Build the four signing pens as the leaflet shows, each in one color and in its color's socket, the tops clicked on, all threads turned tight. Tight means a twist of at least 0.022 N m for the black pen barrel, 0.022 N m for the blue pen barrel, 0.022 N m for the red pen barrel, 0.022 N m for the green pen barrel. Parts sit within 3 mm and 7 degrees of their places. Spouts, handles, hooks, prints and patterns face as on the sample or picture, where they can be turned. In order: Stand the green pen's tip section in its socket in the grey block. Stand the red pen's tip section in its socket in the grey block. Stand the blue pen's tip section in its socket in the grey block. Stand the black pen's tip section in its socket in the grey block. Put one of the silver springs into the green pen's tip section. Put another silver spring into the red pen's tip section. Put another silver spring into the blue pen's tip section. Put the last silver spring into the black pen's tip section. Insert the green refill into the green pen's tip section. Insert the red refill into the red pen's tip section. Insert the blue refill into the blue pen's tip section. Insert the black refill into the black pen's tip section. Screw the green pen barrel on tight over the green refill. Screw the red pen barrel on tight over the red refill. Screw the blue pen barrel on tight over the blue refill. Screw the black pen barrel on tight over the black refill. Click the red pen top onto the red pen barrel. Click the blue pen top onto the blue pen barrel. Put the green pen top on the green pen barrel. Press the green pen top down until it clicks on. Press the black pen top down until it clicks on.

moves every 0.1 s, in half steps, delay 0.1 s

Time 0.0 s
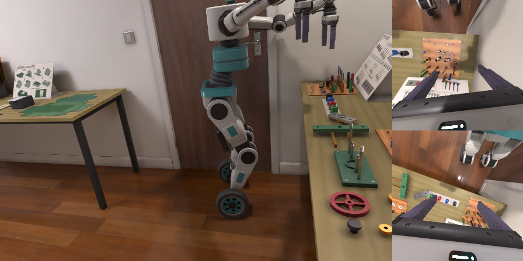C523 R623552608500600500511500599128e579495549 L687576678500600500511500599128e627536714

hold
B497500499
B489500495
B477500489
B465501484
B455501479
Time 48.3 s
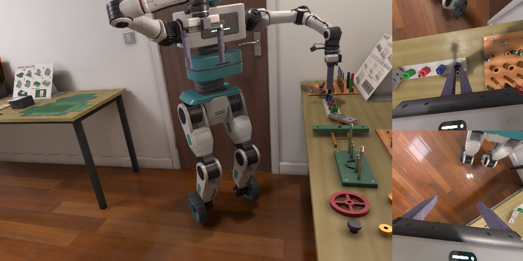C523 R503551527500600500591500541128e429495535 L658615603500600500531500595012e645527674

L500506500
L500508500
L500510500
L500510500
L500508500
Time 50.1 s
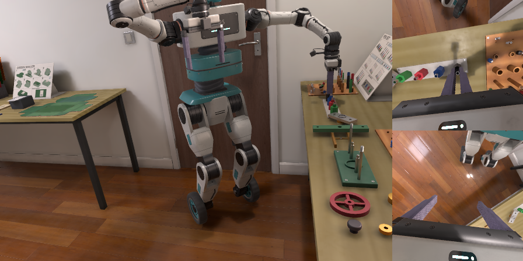C523 R503551527500600500591500541128e429495535 L658621603500600500531500595012e645529673

hold
hold
L500500500
hold
hold
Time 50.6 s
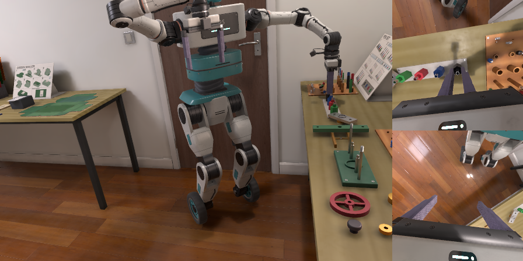C523 R503551527500600500591500541128e429495535 L658621603500600500531500595022e645529673

L500498500
L500484500
L500464500
L499436504
L499418516
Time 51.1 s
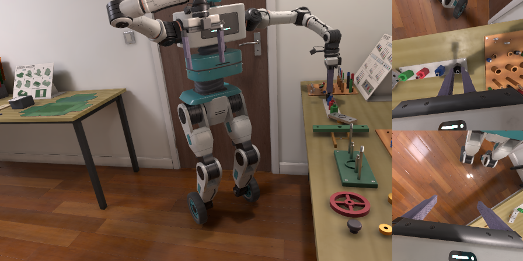C523 R503551527500600500591500541128e429495535 L658615603500600500531500595022e645526675

L493438550
L487474584
L484508601e462414558
L482530601e460430550
L483542597
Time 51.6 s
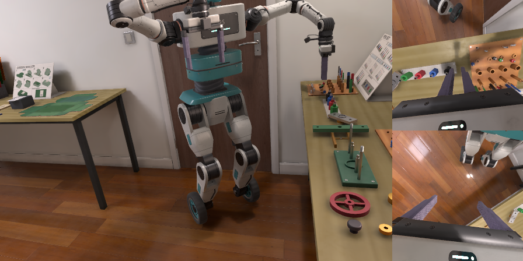C523 R503551527500600500591500541128e429495535 L655606619501600500531500595022e639509686

L486548592
L489554575
L491556552
L495546529
L498530511
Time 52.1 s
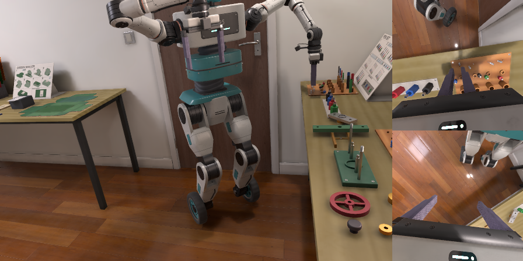C523 R503551527500600500591500541128e429495535 L652621641500600499531500595022e634500691

L500514502
hold
hold
L500510500
L500518500
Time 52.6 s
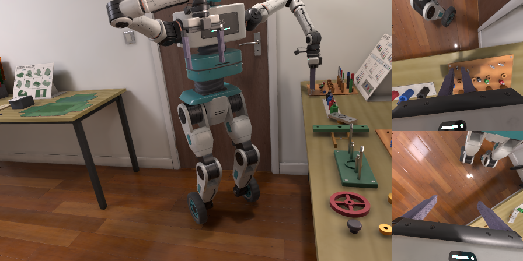C523 R503551527500600500591500541128e429495535 L652624642500600500531500595022e635501690

L500522500
L500518500
L500512500
L500504500
hold
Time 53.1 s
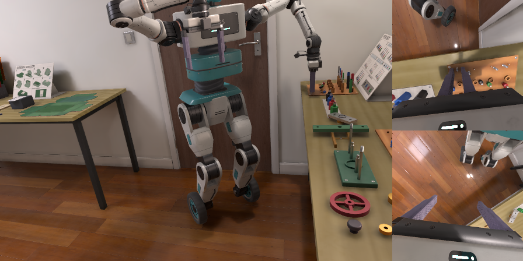C523 R503551527500600500591500541128e429495535 L652628642500600500531500595022e636504689

hold
L500500500500500500478
hold
hold
hold
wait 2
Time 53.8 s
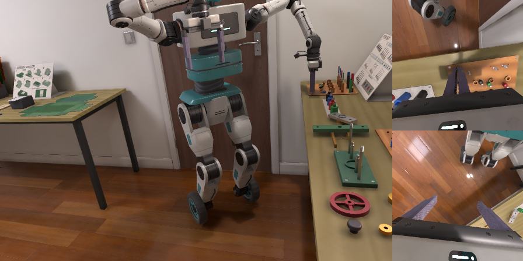C523 R503551527500600500591500541128e429495535 L651628642500600500531500595006e636504689

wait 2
L500482498
L501464492
L498446468
L495436442
L493442420
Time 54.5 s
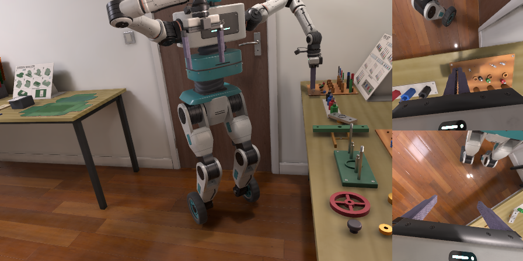C523 R503551527500600500591500541128e429495535 L651621639500600499531500595005e635501690

L490456404
L491468396
L491476394
L490482392
L490486392
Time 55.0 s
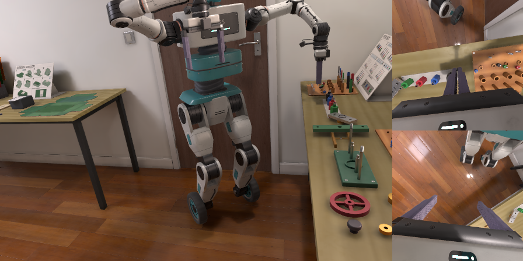C523 R503551527500600500591500541128e429495535 L649609610500600500531500595005e644520679

L490488392
L492490392e515580404
L492492392e507562397
L490492392e498554392
L488496392e490546392
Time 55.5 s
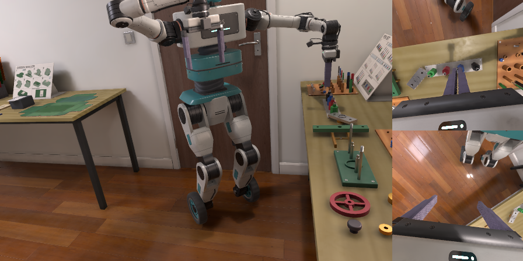C523 R503551527500600500591500541128e429495535 L647606583500600500531500595005e647538658

L491502394
L493516410
L493528430
L497532460
L499526486
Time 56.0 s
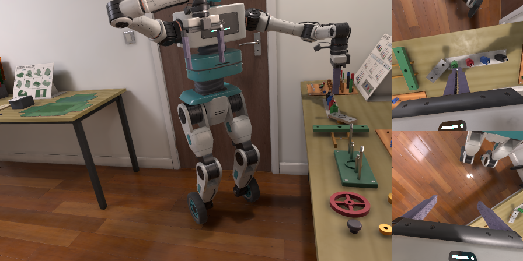C523 R503552527500600500591500541128e429495535 L645608558500600500531500595005e643547632

L500518498
L500510500
L500506502
L500504502
hold
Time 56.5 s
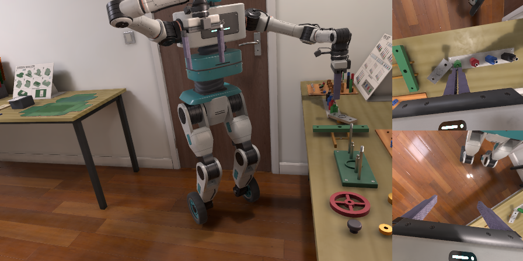C523 R503552527500600500591500541128e429495535 L645613556500600500531500595005e642549631

hold
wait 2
L500502500500502500500
hold
L500502500500502500500
L500504500
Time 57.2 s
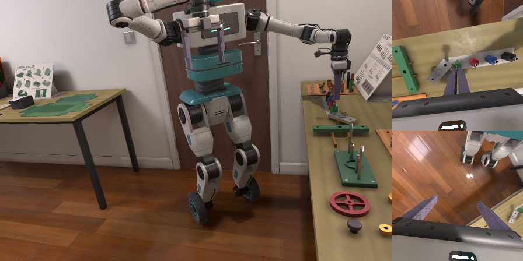C523 R503551527500600500591500541128e429495535 L645613556500600500532500595005e642549631

L500504500
L500506500
L500508500
L500510500
L500510500
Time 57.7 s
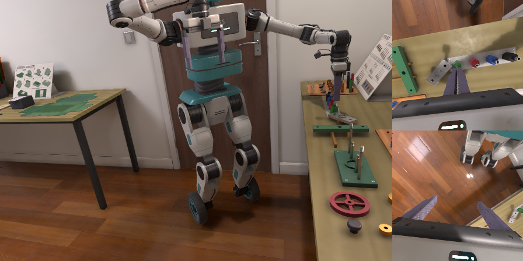C523 R503551527500600500591500541128e429495535 L645615556500600500532500595005e642550631

L500508500
hold
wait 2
L500500500500500500512
hold
hold
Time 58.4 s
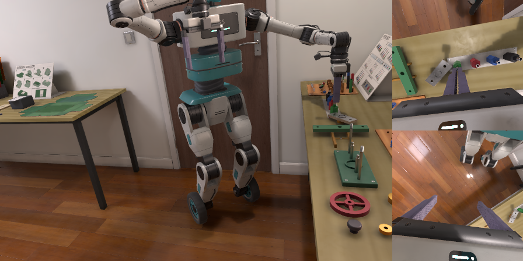C523 R503551527500600500591500541128e429495535 L645616556500600500532500595005e642550631

hold
hold
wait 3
L501486504
L502472512
L508466541
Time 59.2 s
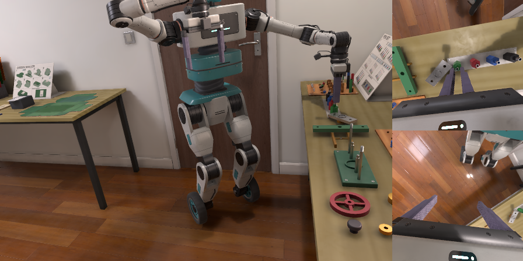C523 R503552527500600500591500541128e429495535 L645614557500600500532500595017e642549632

L511468573
L515478593
L516490599
L515498601
L515502603
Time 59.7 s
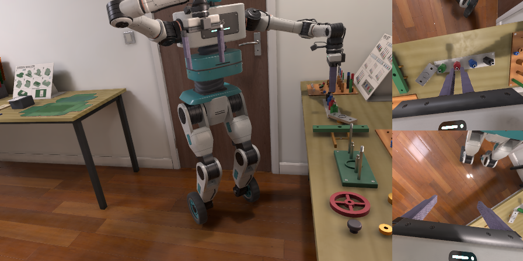C523 R503551527500600500591500541128e429495535 L648608578501600499532501595017e647540657

L517504603
L517502601
L517502601
L517504601
L517506603e470412558
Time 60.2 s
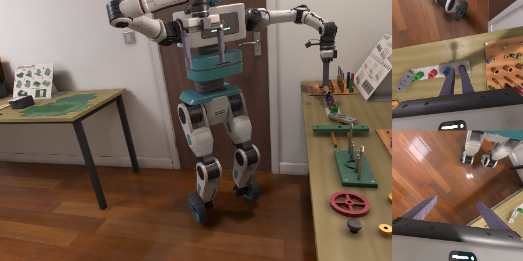C523 R503551527500600500591500541128e429495535 L653609606501600499532501595017e643518680

L517506603e465420551
L517508601e463430543
L517514601
L516522599
L515530593
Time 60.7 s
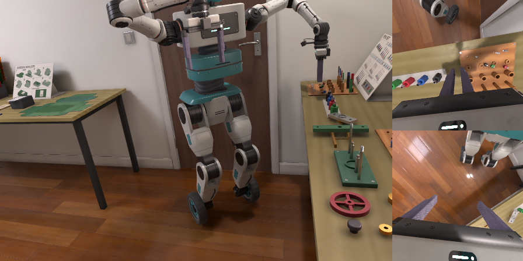C523 R503551527500600500591500541128e429495535 L657612634500600499533501595017e633499692

L511540573
L509546551
L505538526
L501526508
L500514502
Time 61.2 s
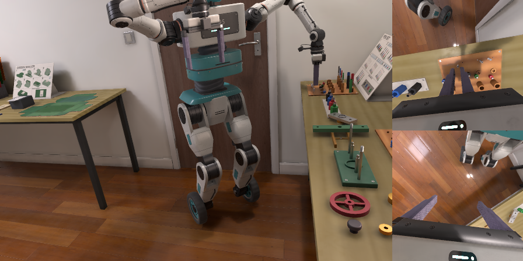C523 R503551527500600500591500541128e429495535 L659622649500600499533501595017e633498692

hold
hold
hold
L500508500
L500518500
L500522500
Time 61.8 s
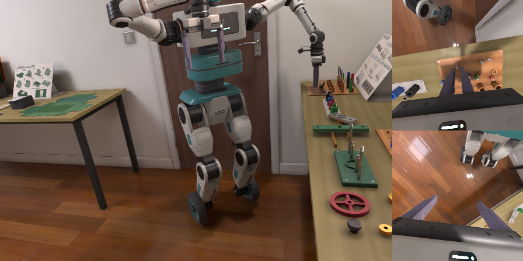C523 R503551527500600500591500541128e429495535 L659624649500600500533500595017e634500691

L500520498
hold
L500502500
hold
hold
L500500500500500500483
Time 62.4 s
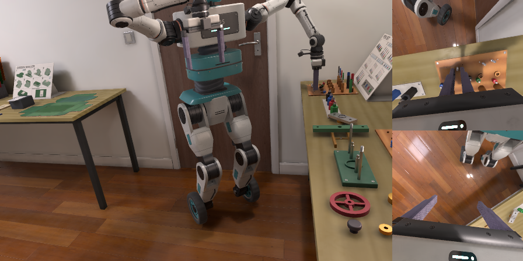C523 R503551527500600500591500541128e429495535 L659628649500600500532500595017e635502690

hold
hold
hold
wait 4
L500486498
L499468494
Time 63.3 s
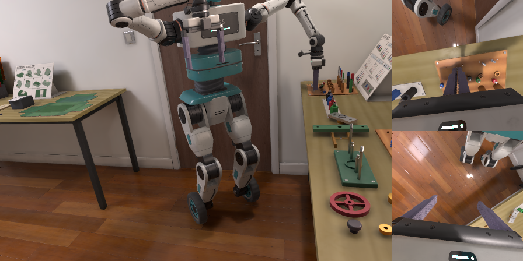C523 R503551527500600500591500541128e429495535 L659628649500600500532500595005e635502690

L498448476
L493438452
L491442430
L488454415
L488466405
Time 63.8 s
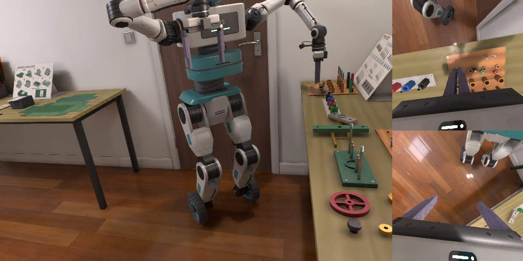C523 R503551527500600500591500541128e429495535 L658613637500600500532500595005e634500690

L488474403
L488482401
L488486401
L487488399
L487490399
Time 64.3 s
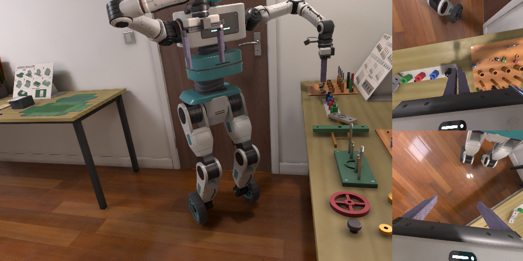C523 R503551527500600500591500541128e429495535 L654607610500600500532500595005e644520679

L487492399
L488492401e514578410
L488498401
L488504403
L489518419
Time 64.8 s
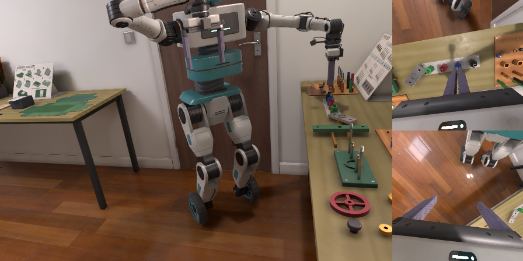C523 R503551527500600500591500541128e429495535 L651606582500600500532500595005e647541655

L493528440
L496530468
L498524488
L500516498
L500508500
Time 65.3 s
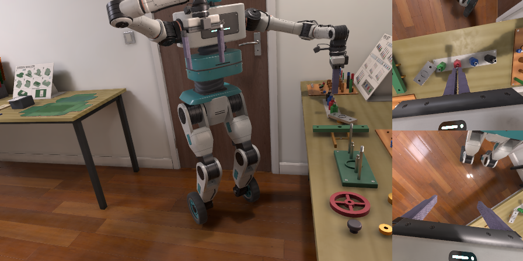C523 R503551527500600500591500541128e429495535 L650611571500600500532500595005e646546646

L500504502
L500504502
L500502500
hold
hold
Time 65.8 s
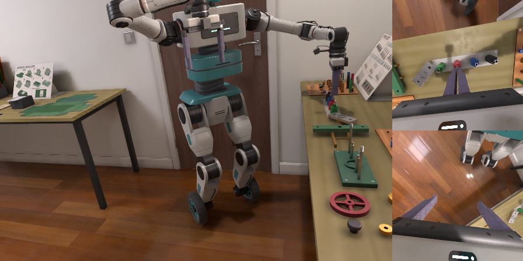C523 R503551527500600500591500541128e429495535 L650613571500600500532500595005e645546646

hold
L500500500500502500500
L500500500500506500500
L500502500500506500500
L500502500500506500500
L500502500500506500500
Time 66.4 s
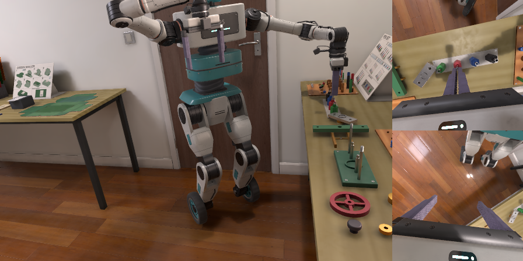C523 R503551527500600500591500541128e429495535 L650613571500600500536500593005e645546646

L500502500
L500504500
L500506500
L500508500
L500508502
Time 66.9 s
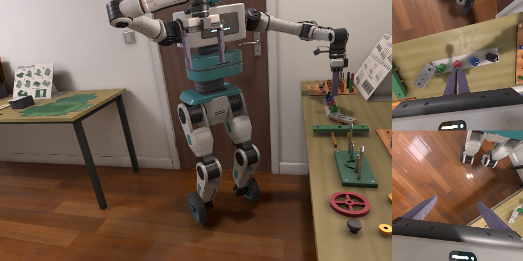C523 R503551527500600500591500541128e429495535 L650614571500600500538500593005e645546646

L500508502
L500508500
hold
L500502500
hold
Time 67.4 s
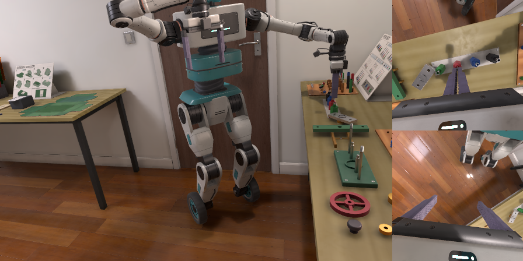C523 R503551527500600500591500541128e429495535 L650616571500600500538500593005e645547647

hold
hold
L500500500500500500512
hold
hold
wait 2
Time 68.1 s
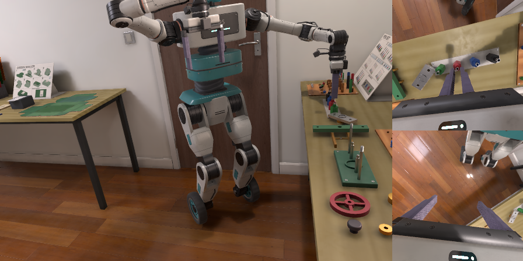C523 R503551527500600500591500541128e429495535 L650616571500600500538500593017e645547647

hold
hold
hold
L500498500
L501486504
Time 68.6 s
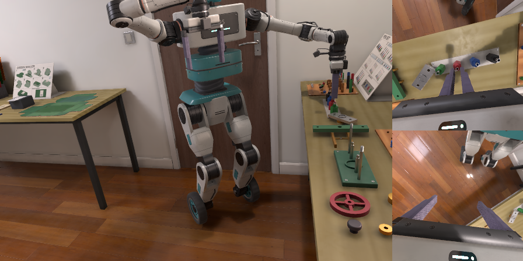C523 R503551527500600500591500541128e429495535 L650616571500600500538500593017e645547647

L503472514
L508466545500498500500
L513468579
L516480599
L517492603500498502500
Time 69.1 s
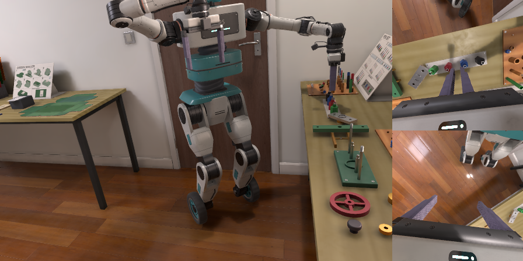C523 R503551527500600500591500541128e429495535 L652609584501600499537501593017e647541656

L517500605
L517500605502498500500
L515502605502498500500
L516504607500498502500
L518502607500498502500e463412554
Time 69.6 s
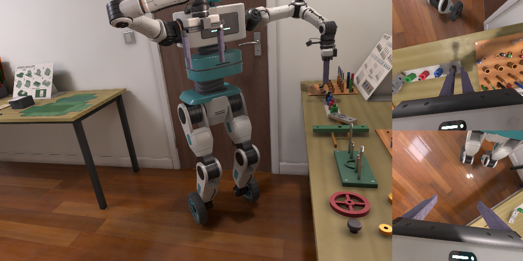C523 R503552527500600500591500541128e429495535 L656609616500600500535500594017e641512683

L518502607500498500500
L517504605500496500500
L517506605
L517510605
L517514605502498500500
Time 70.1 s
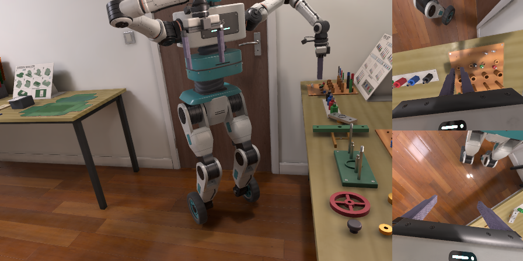C523 R503552527500600500591500541128e429495535 L661610642500600499533501594017e632497692

L517520603
L518528596500498500500
L513540579
L509548557502498500500
L505542530
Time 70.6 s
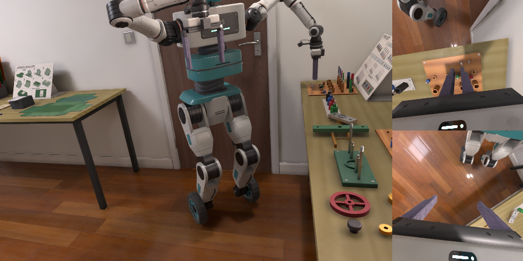C523 R503551527500600500591500541128e429495535 L665620668500600500531500595017e627494697

L502528510
L500514502
L500504500500500500500
hold
hold
